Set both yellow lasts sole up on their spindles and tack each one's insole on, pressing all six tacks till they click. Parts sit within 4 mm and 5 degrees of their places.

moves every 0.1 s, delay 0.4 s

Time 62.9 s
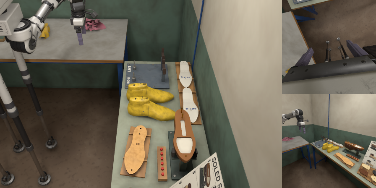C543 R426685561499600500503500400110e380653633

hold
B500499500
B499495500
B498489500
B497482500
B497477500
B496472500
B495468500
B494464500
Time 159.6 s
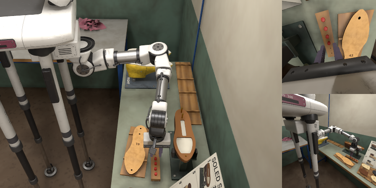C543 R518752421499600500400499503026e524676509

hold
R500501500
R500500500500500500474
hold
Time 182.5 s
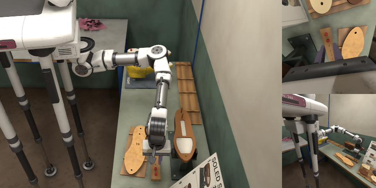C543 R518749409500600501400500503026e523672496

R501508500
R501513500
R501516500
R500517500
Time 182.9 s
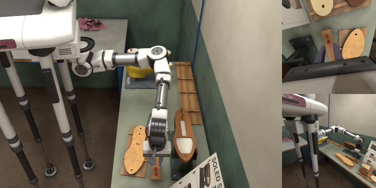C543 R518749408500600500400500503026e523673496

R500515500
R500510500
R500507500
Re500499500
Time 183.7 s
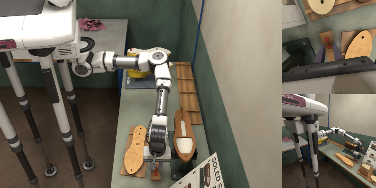C543 R518758408500600500400500503026e523678495

hold
hold
hold
hold
hold
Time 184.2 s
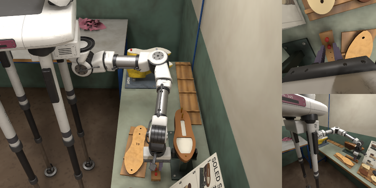C543 R518759408500600500400500503026e523678495

hold
R500496500
R500490500
R500481500
R500473501e498484504
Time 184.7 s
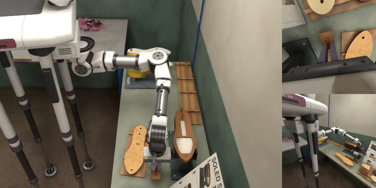C543 R518759408500600500400500503010e523678495

R500470506e498482508
R500471513e498481515
R502476528
R503482544500500500500
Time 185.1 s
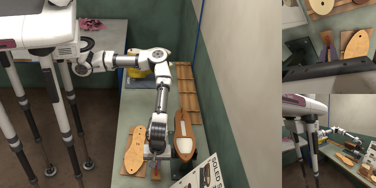C543 R518753408500600500400500503010e523676496

R504486556e495486556
R504488561
R503488563
R503489564e482491562
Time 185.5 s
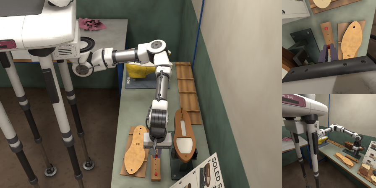C543 R519742416500600500400500503009e523669502

R504489564e477490559
R504488563e472491559
R504489563e468495558
R504489564501500500500e463496556
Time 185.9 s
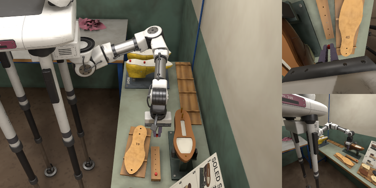C543 R520737441500600499400500503009e520664527

R504489564e459498554
R504488564e456499549
R503488564e452500546
R503488566e449502542
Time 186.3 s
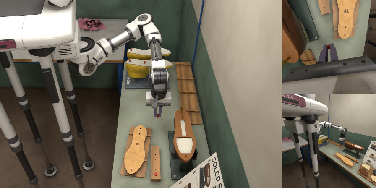C543 R522732467500600499400500503009e509661552

R504488565e449504537
R504488564e450504531
R504489563e453505525
R503489563e454505521
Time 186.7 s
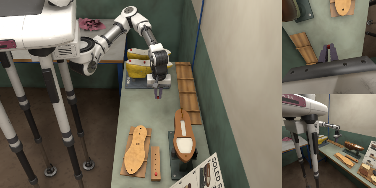C543 R524727493500600499400500503009e491661574

R503488563e458505516
R504488563e462504512
R504490563e465505510
R504493562e471505507
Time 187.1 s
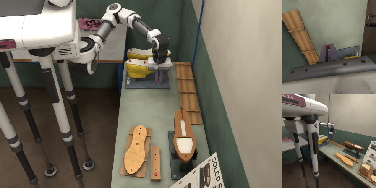C543 R526722520500600499400500503009e470663588

R503496561e475507506
R503498559e481507504
R503499559e484506503
R503500559e489505502
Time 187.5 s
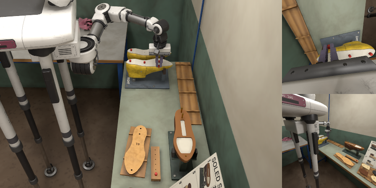C543 R528718546500600499400500503009e453665594

R503501557e492505502
R503502553e495507502
R503505543e499505501
R502507533
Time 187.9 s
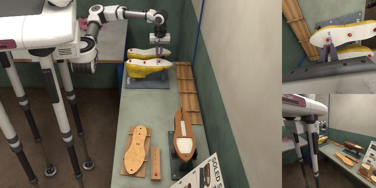C543 R530717570500600499400500503009e444668596

R501507520
R501505510
R501503503
hold
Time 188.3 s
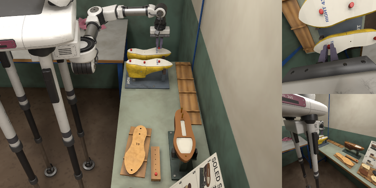C543 R531719590500600499400500503009e442670597

R500500500500500501500
R500500500
hold
hold
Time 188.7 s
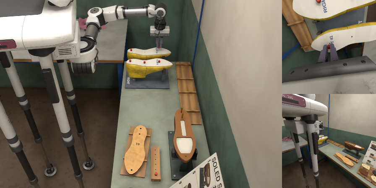C543 R532720594501600500400501503009e442672597

R500501501
R499503501
R499504502
R499505501
R500505501
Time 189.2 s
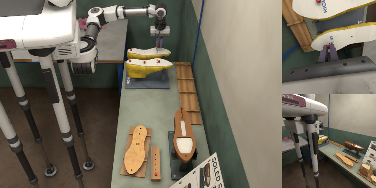C543 R532720595500600500400500503009e442672597

R500506500
R500506500
R500506500
R500505501
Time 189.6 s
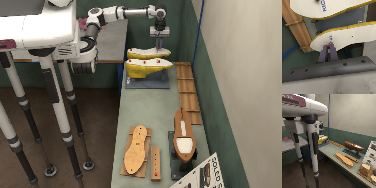C543 R531722595500600500400500503009e442673597

R500505500
R500504500
R500504500
hold
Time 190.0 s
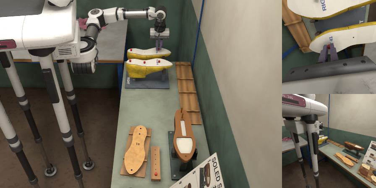C543 R531725595500600500400500503010e442674598

hold
R500503500
R500505500
R500506500
R501507500
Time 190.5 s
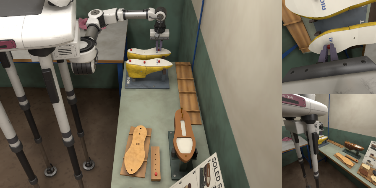C543 R531726595500600500400500503009e442675598

hold
hold
R501501501
hold
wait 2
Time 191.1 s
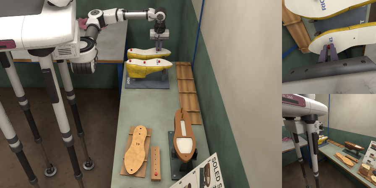C543 R531726595500600500400500503009e442675598

R500500500500500500500
hold
hold
hold
hold
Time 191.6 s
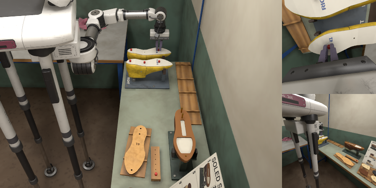C543 R531726595499600500400499503009e442676598

R500500500500500500517
hold
hold
hold
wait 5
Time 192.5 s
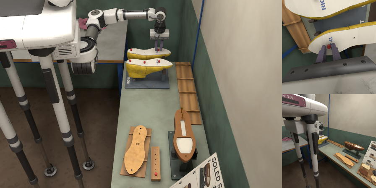C543 R531726595500600500400500503026e442675598

R500500499
R500494493500500499500
R500485484
R499482470
R498487454e503489498
R497494441e506491498
R496498435e512492497
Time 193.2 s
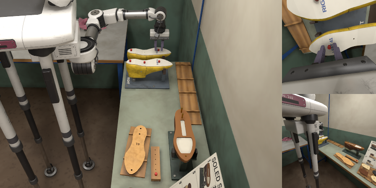C543 R531724593500600500400500503026e441675598

R497500433e516493497
R497500432e521492496
R497500432e527492494
R497500432e532492492
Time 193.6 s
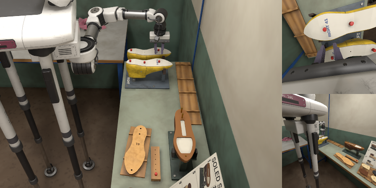C543 R530720574500600500400500503026e442671597

R497500432e536490489
R496500432e540489486
R496500432e544489482
R497500432e547489478
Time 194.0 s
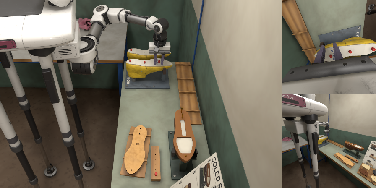C543 R528720546500600500400500503026e451668595

R497501432e549488472
R497500433e549488467
R496500433e549488462
R497500433e551498459
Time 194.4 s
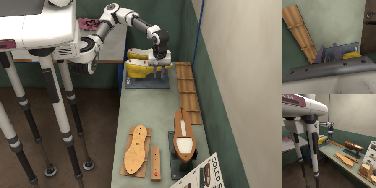C543 R526720518500600500400500503026e467663589

R497502433e553509454
R497505434
R496510436
R496516437e536502446
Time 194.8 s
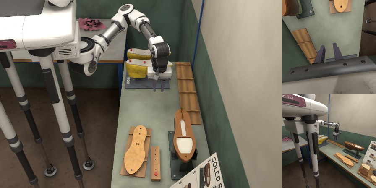C543 R524720490500600500400500503026e487658576

R497522439e532505444
R498525440e528508443
R497525440e524512442
R497525440e520515441
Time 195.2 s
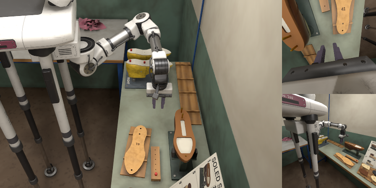C543 R522723463500600500400500503026e507660555

R497526440e515515441
R498526440e511517441
R498525441e506516442
R498524443
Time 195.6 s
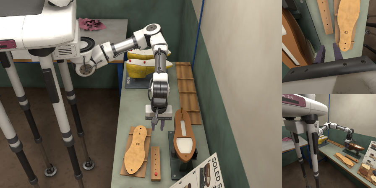C543 R520733438500600500400500503026e518663531

R498521452
R499515465
R500508481
R500503492
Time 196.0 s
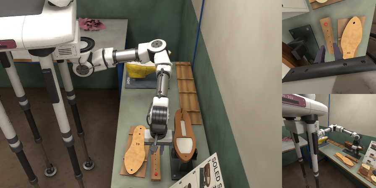C543 R519743414500600501400500503026e523670506

hold
hold
hold
hold
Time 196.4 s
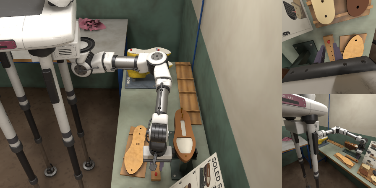C543 R518749401500600501400500503026e522676490

R501504501
R501508501
R501514501e500502498
R500517500e500503498
R500517500e501508500
R500515500e501510500
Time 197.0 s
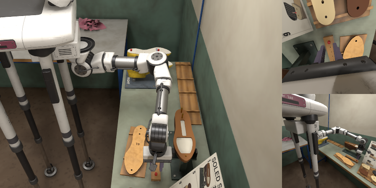C543 R518749401500600500400500503026e522676490

R500511500e500505499
R500507500e500503499
hold
R500501500
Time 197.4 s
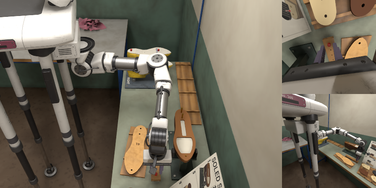C543 R518755401500600500400500503026e522679490

hold
R500500500500500500474
hold
hold
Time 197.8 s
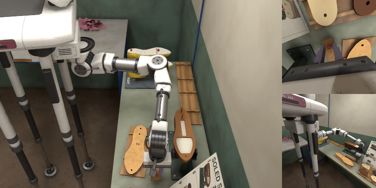C543 R518759401500600500400500503026e522680489

hold
hold
hold
hold
hold
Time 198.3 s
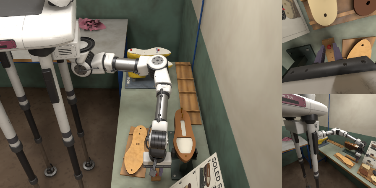C543 R518759401500600500400500503018e522681489

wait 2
R500495500
R500489500
R500479500
R500472501
R500469508e499481509
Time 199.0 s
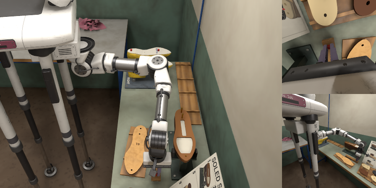C543 R518759401500600500400500503010e522680489

R499471518
R498477535
R497483550500500500500e501484549
R497487561e498485560
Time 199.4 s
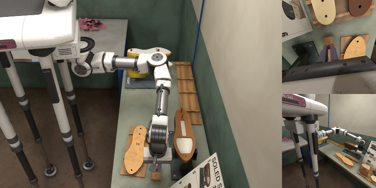C543 R518749402500600500400500503010e522677490

R496487565e494488565
R496489567e489490566
R497489567e483489566
R496489567e477490566
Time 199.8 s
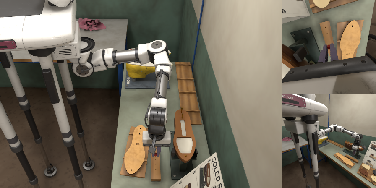C543 R518740417501600499400501503010e523670504

R496488568e471493566
R496488568e466496564
R497488567e460497563
R496489567e454498559
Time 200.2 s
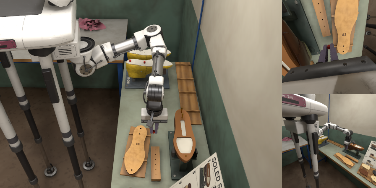C543 R516735445501600499400501503010e519665531

R496489567e448501557
R496489566e444504552
R497489565e442505545
R497488565e439507540
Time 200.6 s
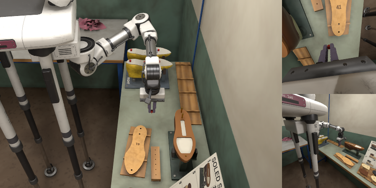C543 R515730472500600499400500503010e505663558

R496488566e437509534
R496488567e437511528
R496488567501500500500e438510522
R496488567e441510516
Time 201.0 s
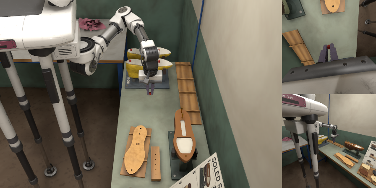C543 R514726499500600499400500503010e483664581

R496489566e447509510
R497491566e454510506
R497494565e460510503
R497497564e465509501
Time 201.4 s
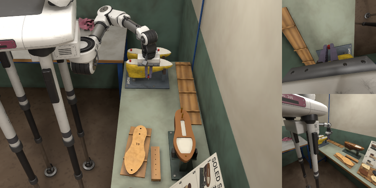C543 R513721526501600499400501503010e457668594

R496499562e467498498
R497500562e471491496
R497500562e478493496
R497502558e485502498
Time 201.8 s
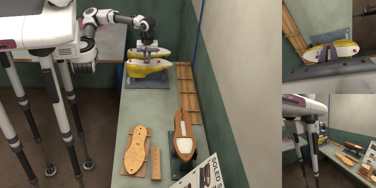C543 R512717553501600499400501503010e436673598

R497505551e491505499
R498510537e495507500
R499513524e498509501
R500512513
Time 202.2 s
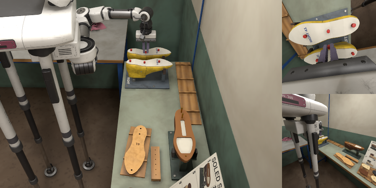C543 R511717579501600499400501503010e424672597

R500509507
R500505503500500501500
hold
hold
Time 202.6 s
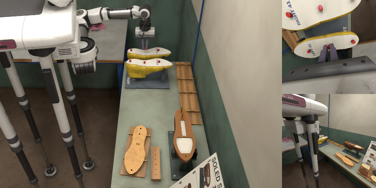C543 R510721593501600499400501503010e420675597

hold
R500500500
R500502501
R500504501
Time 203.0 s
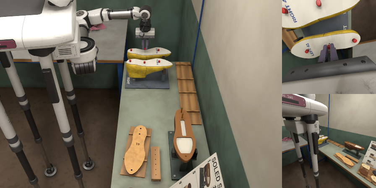C543 R510723594500600500400500503010e421676597

R500505501
R500505501
R500505501
R500506500
R500506500
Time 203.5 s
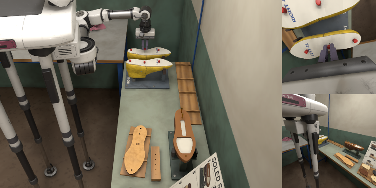C543 R510724594500600500400500503010e421677597

R500506500
R500506500
R500506500
R500505500
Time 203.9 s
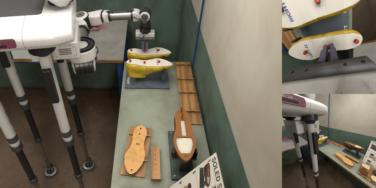C543 R510726594500600500400500503010e421678597

R500506500
R501507500
R501508500500500500500
hold
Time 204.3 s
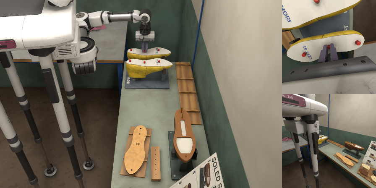C543 R510728594500600500400500503010e420679597

hold
R501501501
hold
hold
hold
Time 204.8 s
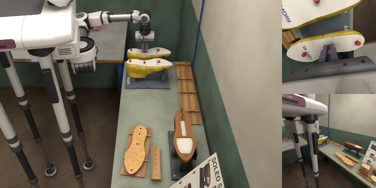C543 R510729594500600500400500503010e420680597

R500500500
hold
hold
hold
hold
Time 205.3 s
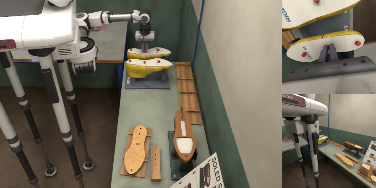C543 R510729595500600500400500503010e420680597

R500500500500500500516
hold
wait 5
R501500500
R500495498
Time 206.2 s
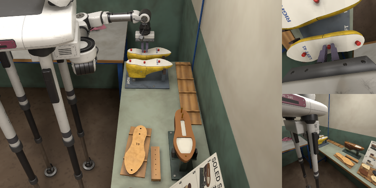C543 R510729595500600500400500503021e420680597

R498485496
R494475491500500500540
R490469484500500500540
R485467477500500500540e488477494
R481465472500500500540e483463489
